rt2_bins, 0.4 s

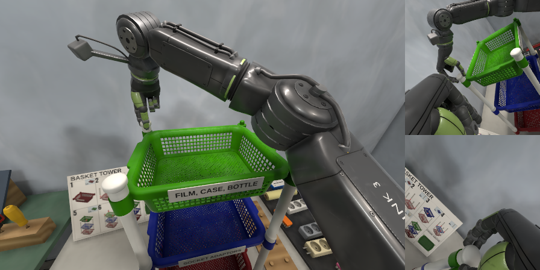R 508 125 577, -7 -1 -100, 92 38 -6, 24, tips 15 25 124, 24 63 125, 6 65 125, -10 42 56, -22 42 51. L 297 333 637, 15 -26 -95, -48 82 -30, 0, tips 21 -44 80, 17 -46 124, 6 -44 74, -10 -40 66, -22 -39 59. Base. Head -6 26. Camera 113 -6 724, 89 -10 -44, -10 -99 0

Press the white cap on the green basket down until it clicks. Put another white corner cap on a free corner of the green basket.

0 128 128 129 128 128 128 166 127 107 133 129 139 130 128 140 130 128 128 128 128 128 128 128 128 128 128 128 128 255 128 128 128 128 128 128 128 128 128 128 128 128 128 128 128 128 128 128 128 128
